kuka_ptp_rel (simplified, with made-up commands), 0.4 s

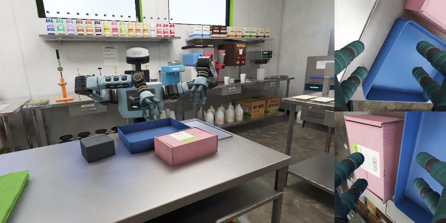R joints 115 24 -95 101 -104 70 64, 549 17 149, 63 22 -74, -70 -24 -67, 60, tips 19 -38 131, 19 38 131, -19 38 132, -19 -38 131. L joints 126 69 -97 103 -67 91 -9, 469 274 183, 25 -28 -93, 63 -68 38, 60, tips 19 38 131, 19 -38 131, -19 -38 131, -19 38 131. Torso joints 571. Base. Camera 1450 -117 390, -95 21 -24, 23 97 -5

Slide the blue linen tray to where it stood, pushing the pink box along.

R: PTP_REL {A1 0.65, A2 9.16, A3 2.95, A4 2.50, A5 5.75, A6 1.14, A7 -11.08}
R: GRIP(60.1)
L: PTP_REL {A1 -0.05, A2 0.09, A3 -0.03, A4 -0.09, A5 0.00, A6 -0.01, A7 -0.17}
L: GRIP(60.2)
